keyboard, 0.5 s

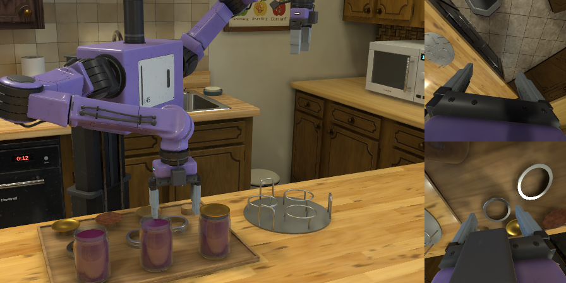R -82 497 1110, 0 100 0, -95 0 -30, 88. L 275 169 1605, 0 100 0, 45 0 89, 94. Camera 1471, 0 28 96, 100 -1 0

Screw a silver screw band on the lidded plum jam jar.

R> a2 w1
